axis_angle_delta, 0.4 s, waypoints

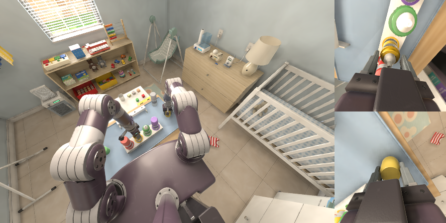R 465 -313 39, 0 0 -100, -37 -93 0, 52. L 372 18 143, 1 0 -100, -96 -28 -1, 61. Base. Camera 0 -38 940, 46 -26 -85, -50 -87 0

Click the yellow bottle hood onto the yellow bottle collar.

right position: 0.0 0.0 0.0; rotation: -0.75 -0.66 0.09 0.1; gripper: 5.0
left position: 0.0 0.0 -0.1; rotation: -0.01 0.00 1.00 35.5; gripper: 2.1
base: 0.0 0.0 0.0
